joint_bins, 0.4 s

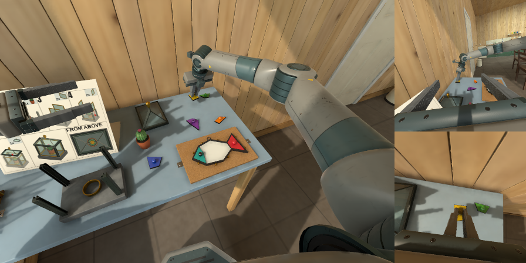R joints 81 24 -86 63 -110 66 33, 855 -176 64, 39 6 -92, 16 -99 0, 14. L joints 26 54 -9 120 -73 48 -32, 588 215 312, 46 -88 -14, -89 -46 -1, 128. Torso joints 637. Camera 132 -17 599, 64 -16 -75, -24 -97 0

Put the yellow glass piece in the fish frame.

130 156 126 212 110 154 197 1 128 128 128 128 128 128 128 255 128
